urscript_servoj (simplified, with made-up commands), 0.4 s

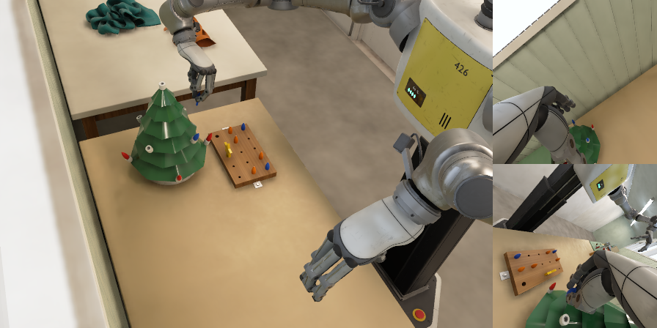R joints 22 69 -12 96 117 -89 -102, 535 -427 194, 27 24 -93, -45 89 9, 5, tips 17 40 134, 26 62 136, 7 60 135, -11 46 61. L joints 76 87 -52 112 -98 77 -133, 563 299 442, 0 0 -100, -100 0 0, 104, tips 9 10 133, 25 -112 135, 6 -113 135, -11 -113 131. Torso joints 801. Base. Camera 875 543 1059, -31 -59 -75, -91 41 6
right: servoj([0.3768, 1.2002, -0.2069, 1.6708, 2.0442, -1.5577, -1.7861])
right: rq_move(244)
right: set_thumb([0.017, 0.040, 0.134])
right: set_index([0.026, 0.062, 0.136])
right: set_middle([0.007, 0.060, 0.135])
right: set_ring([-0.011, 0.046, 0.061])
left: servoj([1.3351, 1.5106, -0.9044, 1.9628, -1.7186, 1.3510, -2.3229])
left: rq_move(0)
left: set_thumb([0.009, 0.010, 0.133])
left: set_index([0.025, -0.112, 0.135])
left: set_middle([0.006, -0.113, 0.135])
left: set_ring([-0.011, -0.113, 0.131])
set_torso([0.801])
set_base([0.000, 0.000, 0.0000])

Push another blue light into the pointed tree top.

right: servoj([0.4335, 1.1577, -0.1958, 1.5257, 2.0411, -1.5972, -1.8853])
right: rq_move(255)
right: set_thumb([0.017, 0.048, 0.132])
right: set_index([0.025, 0.057, 0.134])
right: set_middle([0.007, 0.056, 0.133])
left: servoj([1.3354, 1.5122, -0.9039, 1.9648, -1.7177, 1.3515, -2.3222])
set_base([0.000, 0.000, -0.0001])
